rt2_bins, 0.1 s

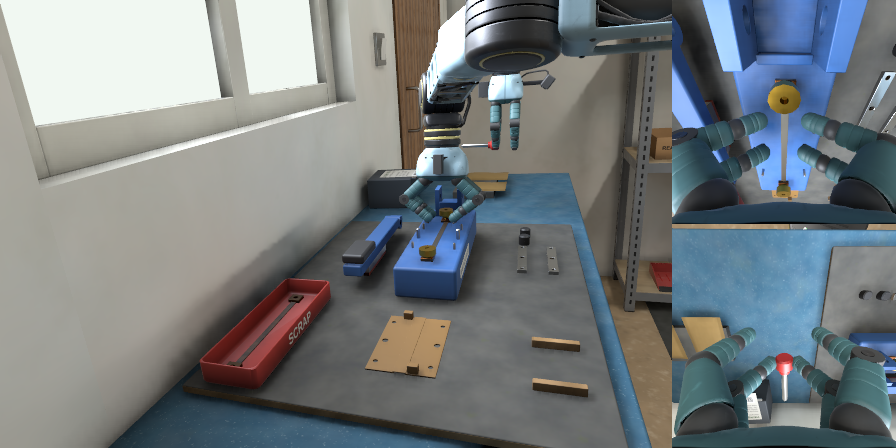R 483 -162 165, 0 0 -100, -24 97 0, 57, tips 19 -37 131, 19 37 131, -19 16 131, -19 -16 131. L 506 129 68, -2 14 -99, -97 -23 -1, 28, tips 19 22 109, 19 -22 109, -19 -22 109, -19 21 109. Base. Camera 195 865 336, 56 -77 -30, -82 -56 -10

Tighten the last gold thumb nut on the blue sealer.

0 128 128 128 128 128 128 123 128 128 128 128 128 128 128 128 128 128 128 128 128 128 128 128 128 128 191 128 128 128 128 128 128 128 128 128 128 128 128 128 128 128
